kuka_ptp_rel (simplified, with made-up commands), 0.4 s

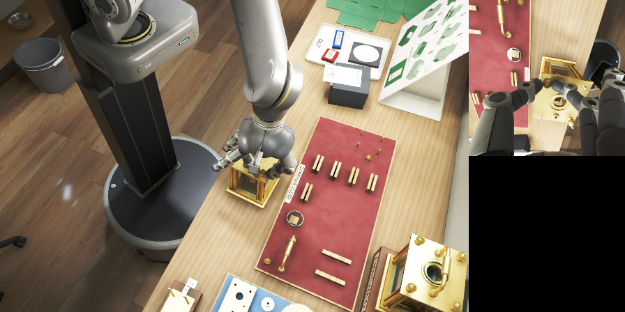R joints -26 32 -36 114 14 50 120, 547 -36 168, 0 0 -100, -94 -34 0, 14, tips 0 -19 175, 30 104 173, 0 18 178, -30 101 174. Torso joints 872. Base. Camera 799 -410 885, -38 41 -83, 75 66 -1

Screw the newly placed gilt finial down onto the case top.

PTP_REL {A1 8.14, A2 -2.58, A3 10.18, A4 0.21, A5 -7.39, A6 -2.46, A7 -32.73}
GRIP(19.0)
SET_index({index_x 0.0, index_y 1.5, index_z -0.1})
SET_middle({middle_x 0.0, middle_y 2.9, middle_z -0.7})
SET_ring({ring_x 0.0, ring_y 2.1, ring_z -1.1})
